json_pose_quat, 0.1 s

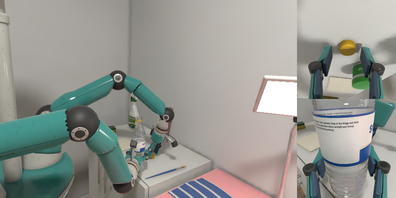R 440 291 85, 0 100 0, 100 0 0, 59. L 490 414 29, -27 15 -95, -47 -88 0, 48. Camera 612 -500 488, -17 97 -18, 98 18 4
{"right": {"position": [0.440, 0.291, 0.085], "rotation": [0.501, -0.501, -0.500, -0.498], "gripper": 0.059}, "left": {"position": [0.490, 0.414, 0.029], "rotation": [0.038, -0.958, 0.240, 0.152], "gripper": 0.048}}

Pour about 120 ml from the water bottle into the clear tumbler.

{"right": {"position": [0.439, 0.291, 0.086], "gripper": 0.055}, "left": {"position": [0.486, 0.414, 0.056], "rotation": [0.029, -0.961, 0.242, 0.131]}}
